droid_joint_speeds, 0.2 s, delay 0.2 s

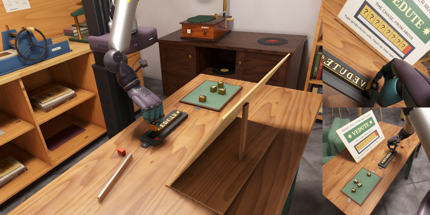R joints 31 60 -25 83 -94 -45 70, 523 -368 67, 0 0 -100, 100 3 0, 10, tips 15 30 124, 16 65 125, 6 45 63, -10 42 56, -22 41 51. Torso joints 775. Base. Camera 1025 -912 528, -57 67 -48, 79 61 -9

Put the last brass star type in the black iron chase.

[0.00, 0.00, 0.00, 0.00, 0.01, 0.01, 0.00, 1.00, 0.000, 0.000, 0.000, 0.000, 0.000, 0.000, 0.000, 0.000, 0.000, 0.000, 0.000, 0.000, 0.000, 0.000, 0.000, 0.000, 0.000, 0.000, 0.00]
